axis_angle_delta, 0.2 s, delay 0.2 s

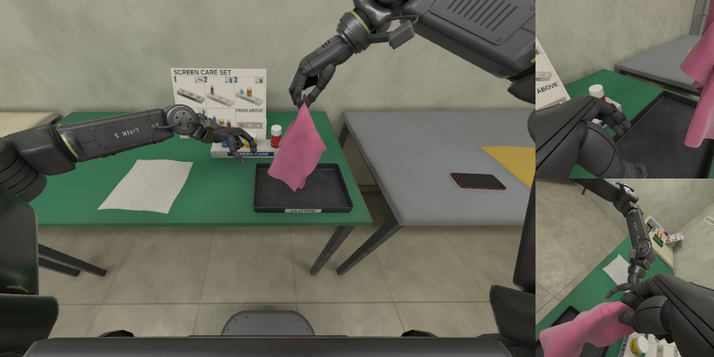R 502 -91 352, 1 1 -100, 1 100 1, 0, tips 13 49 101, 20 58 105, 6 58 104, -8 36 47, -18 35 43. L 542 60 176, -28 -51 -81, -88 48 0, 43, tips 12 -11 105, 20 -67 105, 6 -67 105, -8 -34 56, -18 -32 50. Base. Head 0 49. Camera 133 0 535, 66 0 -75, 0 -100 0

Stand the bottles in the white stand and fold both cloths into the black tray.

right position: 0.0 0.0 0.0; thumb: 0.2 0.7 -0.4; index: -0.1 -0.7 -0.2; middle: 0.0 -0.5 -0.2; ring: 0.0 0.0 0.0; little: 0.0 0.0 0.0
left rotation: -0.67 0.43 0.61 0.1; thumb: 0.0 0.1 0.0; index: 0.0 -0.1 0.0; middle: 0.0 0.0 0.0; ring: -0.1 0.0 0.0; little: 0.0 0.0 -0.1
base: 0.0 0.0 0.0
